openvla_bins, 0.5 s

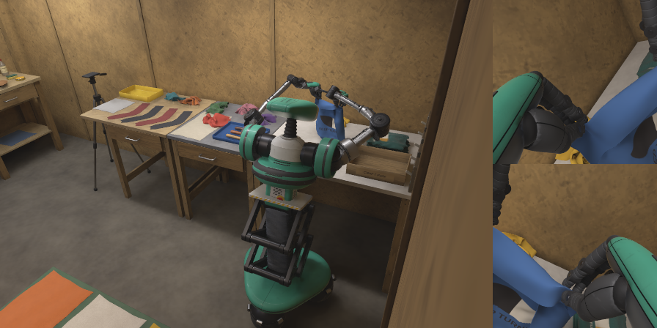R 546 -354 2160, 19 59 79, 54 -73 42, 0, tips 16 37 124, 22 53 126, 5 52 126, -13 47 122, -28 49 109. L 453 -415 2264, 43 73 53, -83 55 -8, 0, tips 15 -44 123, 22 -53 127, 4 -52 126, -12 -47 122, -28 -49 110. Base. Camera 1164, -5 -85 -53

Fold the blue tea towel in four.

97 178 129 116 121 139 0 128 128 128 128 128 128 128 128 128 128 128 128 128 128 128 97 178 129 120 122 142 0 128 128 128 128 128 128 128 128 128 128 128 128 128 128 128 128 128 128
